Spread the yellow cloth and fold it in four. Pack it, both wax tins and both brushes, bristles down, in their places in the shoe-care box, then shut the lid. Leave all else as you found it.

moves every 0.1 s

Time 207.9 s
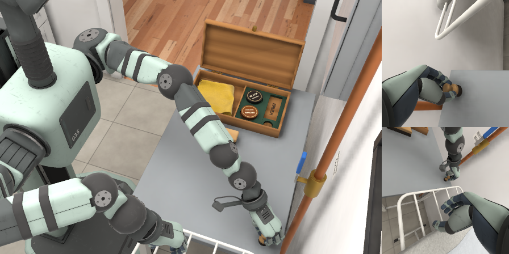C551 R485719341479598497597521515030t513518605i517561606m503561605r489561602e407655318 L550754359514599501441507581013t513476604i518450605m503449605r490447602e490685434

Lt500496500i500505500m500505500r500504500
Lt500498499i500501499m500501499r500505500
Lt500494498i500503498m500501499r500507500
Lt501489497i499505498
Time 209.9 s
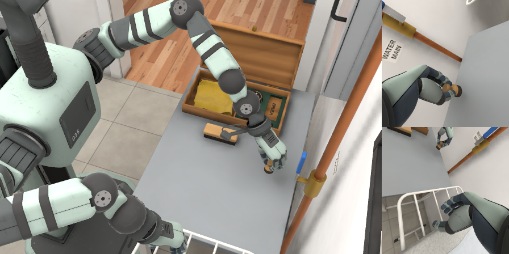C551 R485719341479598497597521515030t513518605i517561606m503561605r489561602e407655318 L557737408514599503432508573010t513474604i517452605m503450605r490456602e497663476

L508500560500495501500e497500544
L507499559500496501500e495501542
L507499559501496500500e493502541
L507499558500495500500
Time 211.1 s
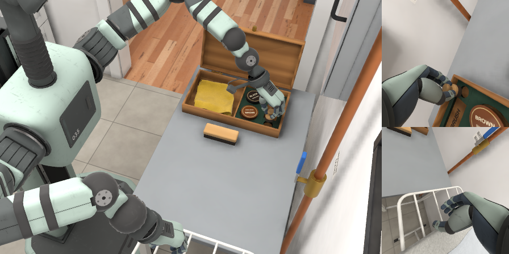C551 R486719341479598497597521515030t513518605i517561606m503561605r489561602e408655318 L564744457513599504423507564010t513474604i517452605m503450605r490456602e490668512

hold
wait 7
Lt501494499m500504498
L499499499
L499499498
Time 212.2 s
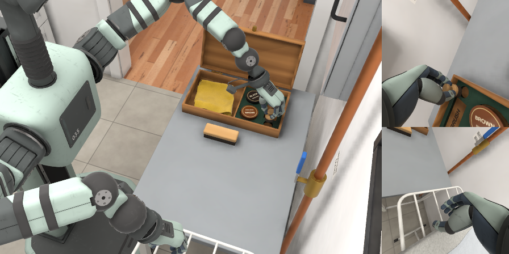C551 R485719341479598497597521515030t513518605i517561606m503561605r489561602e407655318 L564744457513599505423507564010t513474604i517452605m503450605r490456602e490668512

hold
hold
hold
L500503500
L500508500
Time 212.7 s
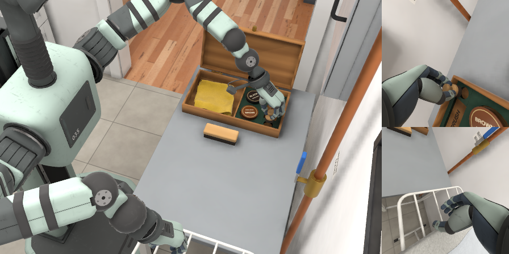C551 R485719341479598497597521515030t513518605i517561606m503561605r489561602e407655318 L564744456513599505423507564010t513474604i517452605m503450605r490456602e490668511

L500512500
L500513500
L500512500
L499510500
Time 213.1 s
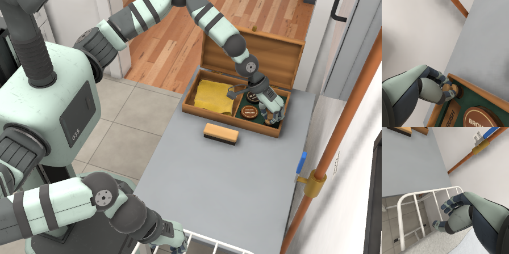C551 R485719341479598497597521515030t513518605i517561606m503561605r489561602e407655318 L565750456513599505423507564010t513474604i517452605m503450605r490456602e492670511

L499507500
L499508501t499491498
Lm501503499
hold
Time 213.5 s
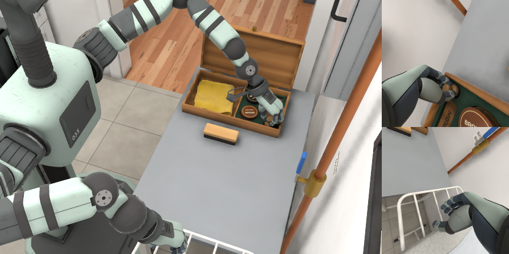C551 R486719341479598497597521515030t513518605i517561606m503561605r489561602e408655318 L564752456513599505423507564010t513474604i517452605m503451605r490456602e493671510

Lt500490497
Lm500504498
Lt500493498m500503499
Lt500498500i500501500m500501500
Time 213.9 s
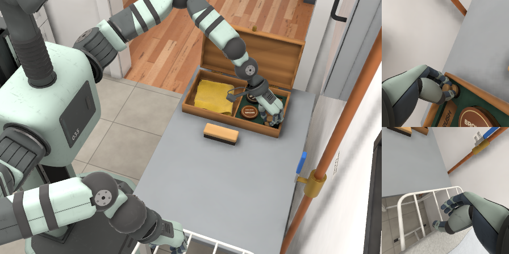C551 R485719341479598497597521515030t513518605i517561606m503561605r489561602e408655318 L564752456513599505423507564010t513474604i517452605m503450605r490456602e493671510

Lt500501500i500499500m501500500
Lt500501500m500499500r500499500
Lt500501500i500499500m500499500r500498500
Lt500501500i500499500m500498500
Lt500503500i500497500m500497500r500496500
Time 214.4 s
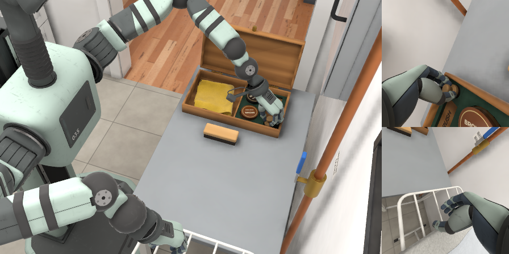C551 R485719341479598497597521515030t513518605i517561606m503561605r489561602e408655318 L564752456513599505423507564014t513476605i517451605m503449606r490454602e493671510

Lt500507500i500491500m500493500r500492500
Lt500511500i500488500m500490500r500488500
Lt500507500r500491500
Lt500502500r500490500
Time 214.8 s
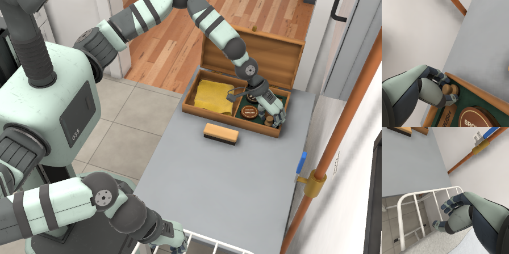C551 R485719341479598497597521515030t513518605i517561606m503561605r489561602e407655318 L564752456513599505423507564032t512485605i517440605m503441605r490444602e493671510

Lt500498500m500496500
hold
L499495500
L499490500
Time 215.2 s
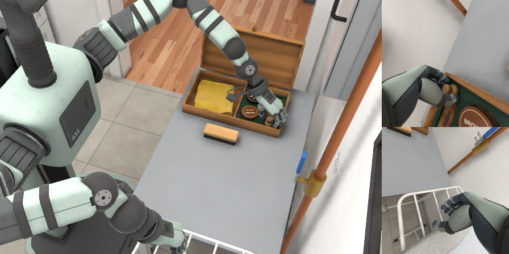C551 R485719341479598497597521515030t513518605i517561606m503561605r489561602e408655318 L564751456513599505423507564033t513484605i517438605m503437605r490438602e492671511

L496483500e496495502
L491479499500501500500m500501500e494493505
L484480496500505501500e492492507
L477485495501511501500
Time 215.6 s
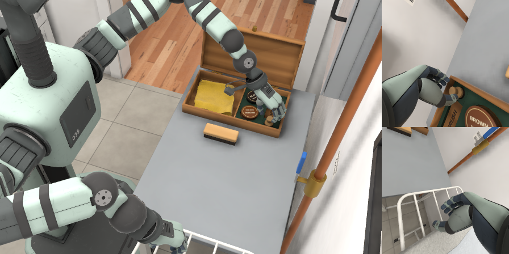C551 R485719341479598497597521515030t513518605i517561606m503561605r489561602e407655318 L561744455513599504425507566033t513483605i517438605m503437605r490437602e489668513

L472492494501518502500
L470496494500524503500
L470499494501528504500
L470500493501529504500
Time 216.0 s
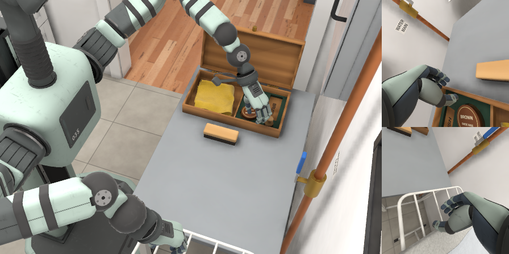C551 R485719341479598497597521515030t513518605i517561606m503561605r489561602e407655318 L549742453510599502450504586033t513483605i517438605m503438605r490437602e486667518

L470500493501530504500
L470500493500529504500
L470500493500529504500
L471500493501529504500
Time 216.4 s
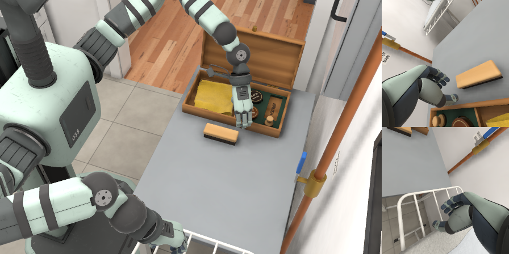C551 R485719341479598497597521515030t513518605i517561606m503561605r489561602e408655318 L537742449505600500491501600033t513483605i517438605m503438605r490437602e485666517

L472500494501528504500e506497488
L474500494501526503500
L479500495500520503500
L486500497500513502500
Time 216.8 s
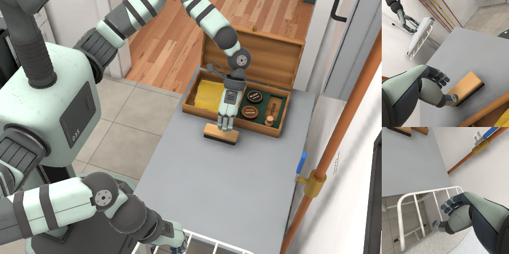C551 R485719341479598497597521515030t513518605i517561606m503561605r489561602e407655318 L526743447501600500528500596033t513483605i517438605m503438605r490437602e487664512

L493500499500506501500
hold
hold
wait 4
L499501501t500503500i500496500m500497500r500497500
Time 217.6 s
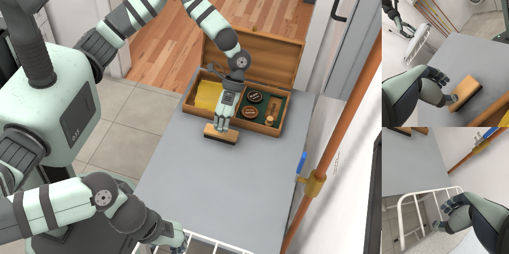C551 R485719341479598497597521515030t513518605i517561606m503561605r489561602e407655318 L525743446500600500533500595033t513483605i517438605m503438605r490437602e487663511

L499502501t500507500i500493500m500493500r500493500
L499504501t500510500i500490500m500490500r500490500
L500506501t500509500i500492500m500492500
L500507501
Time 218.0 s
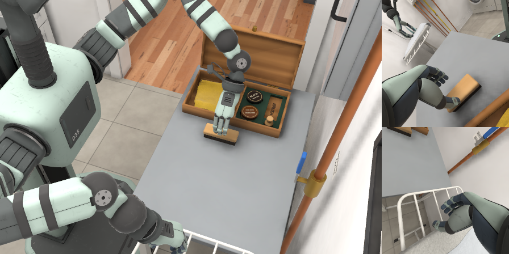C551 R485719341479598497597521515030t513518605i517561606m503561605r489561602e407655318 L525745447500600500533500595051t512492605i518429605m503429605r490428602e488664511

L500509500
L499514500
L499518501
L499517501
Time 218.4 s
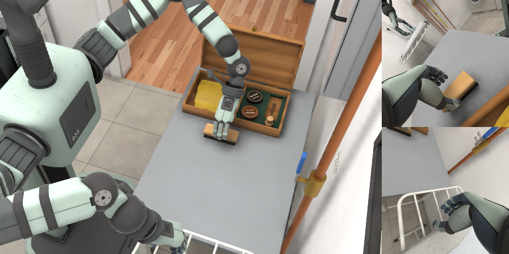C551 R485719341479598497597521515030t513518605i517561606m503561605r489561602e407655318 L525750447500600500533500595055t512495605i518427605m503427605r490427602e490666510

L499512500
L499506500
hold
hold
hold
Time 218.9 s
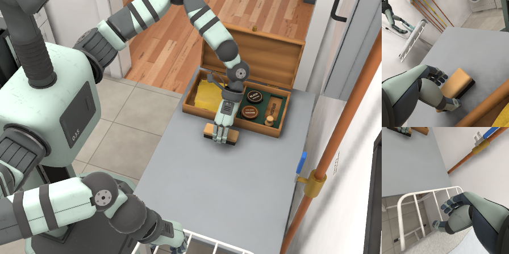C551 R485719341479598497597521515030t513518605i517561606m503561605r489561602e407655318 L525754447500600500532500595055t512495605i518427605m503427605r490427602e491668510

Lt500497500i500504500m500503500r500504500
Lt500496500i500505500m500505500r500505500
Lt500495500i500505500m500505500r500505500
Lt500496500i500505500m500505500r500505500
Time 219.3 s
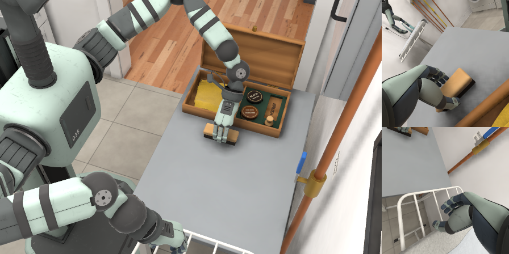C551 R485719341479598497597521515030t513518605i517561606m503561605r489561602e407655318 L525754447500600500532500595046t513491605i518432605m503432605r490432602e491668510

Lt500496500i500505500m500505500r500505500
Lt500496500i500505500m500505500r500505500
Lt500496500i500505500m500505500r500505500
Lt500496500i500505500m500505500r500505500
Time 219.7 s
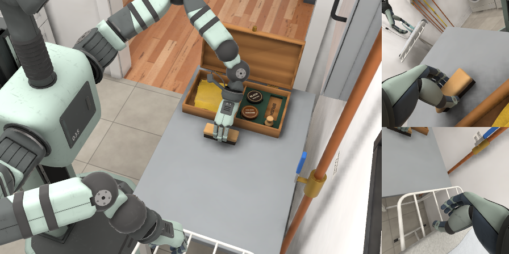C551 R485719341479598497597521515030t513518605i517561606m503561605r489561602e407655318 L525754447500600500532500595038t513488605i517437605m503437605r490438602e491668510

Lt500501500i500499500m500505500r500505500
Lt500493499i500502499m500501499r500501500
Lt500486498i500506499m500501499r500501500
Lt501480496i500509498m500503499r500502500
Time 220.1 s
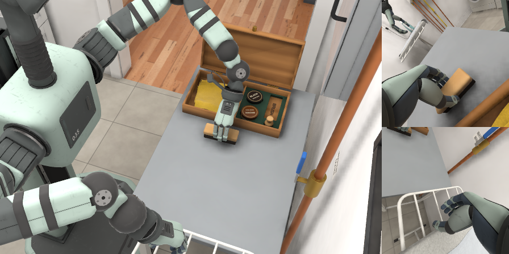C551 R485719341479598497597521515030t513518605i517561606m503561605r489561602e407655318 L525754447500600500532500595036t513487605i518438605m503438605r490439602e491668510

L499497500
L499493500t500482496i500511498m500506498r500503499
L501485501r500504499
L503476503
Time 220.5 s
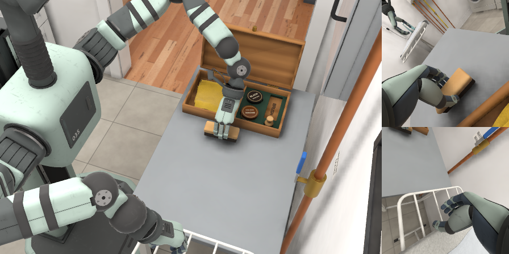C551 R486719341479598497597521515030t513518605i517561606m503561605r489561602e407655318 L525750447500600500532500595035t513486604i518439605m503439605r489439602e490667510

L506470505500499500500m501505499r500503499
L510469507500497500500
L515473509501493500500
L519481511501486500500
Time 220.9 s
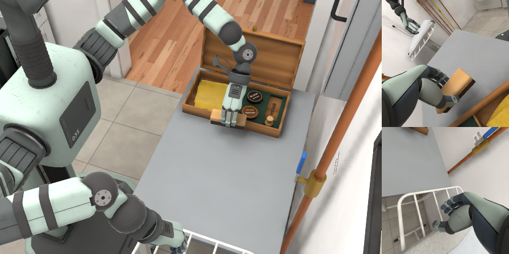C551 R485719341479598497597521515030t513518605i517561606m503561605r489561602e407655318 L531738450500600500525500597035t513486604i518439605m504439605r489439602e487662511

L522489514500479500500
L525495516500473499500e496510516
L526498517500471499500
L527499517500470500500
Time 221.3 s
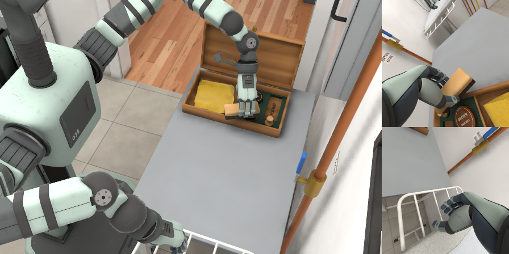C551 R485719341479598497597521515030t513518605i517561606m503561605r489561602e407655318 L542736457500600500486500599035t513486604i518439605m504439605r489439602e485665517

L527499516500470500500
L527500516501470499500
L527499516501470499500
L526499517500470499500
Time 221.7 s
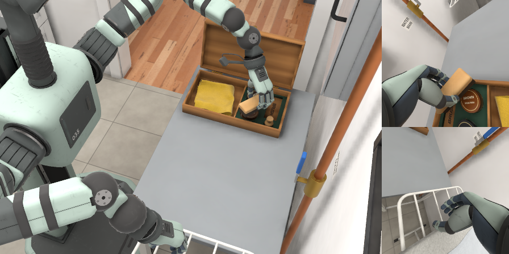C551 R485719341479598497597521515030t513518605i517561606m503561605r489561602e407655318 L554736464500600500445500584035t513486604i518439605m504439605r489439602e484666519

L526499517500471499500
L527499516500470500500
L526499515500471500500
L524500515501473499500
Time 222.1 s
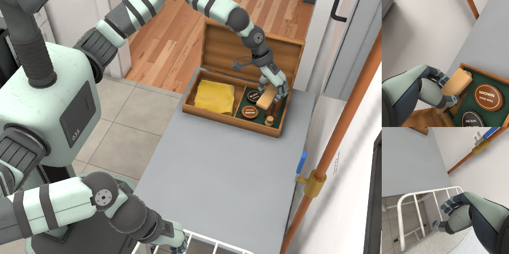C551 R486719341479598497597521515030t513518605i517561606m503561605r489561602e407655318 L565737471499600500415500553035t513486604i518439605m504439605r489439602e486667517

L520505513501477499500
L514512509500483500500
L508516505500490500500
L503514502
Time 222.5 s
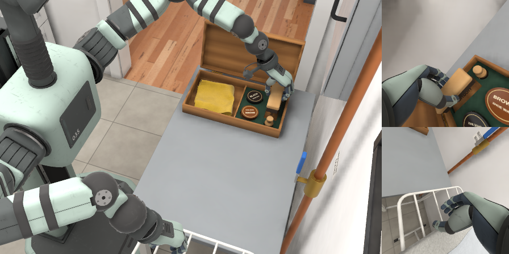C551 R486719341479598497597521515030t513518605i517561606m503561605r489561602e407655318 L571742474500600500406500534035t513486604i518439605m504439605r489439602e489668513

L499509500
L498503500t499482497i499510498m500505499r501502500
hold
hold
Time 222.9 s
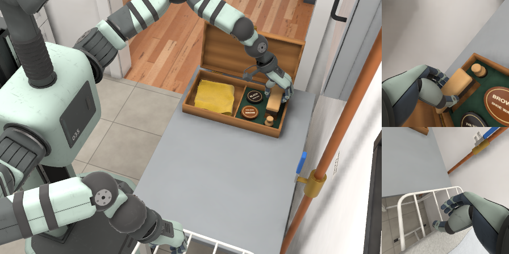C551 R485719341479598497597521515030t513518605i517561606m503561605r489561602e407655318 L571744474500600500406500534035t512486605i517439605m504438605r490439602e490669513

hold
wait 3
L499503501
L500506501
L500509502
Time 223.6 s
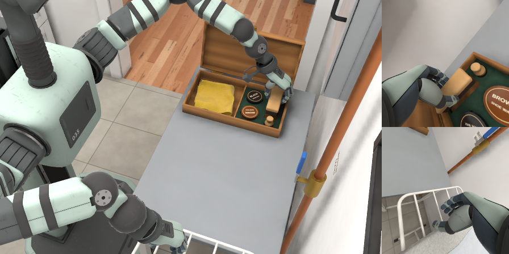C551 R485719341479598497597521515030t513518605i517561606m503561605r489561602e407655318 L571745474500600500406500534035t512486605i517439605m504438605r490439602e490670513

L500510501
L499510501
L499508500
L498506500
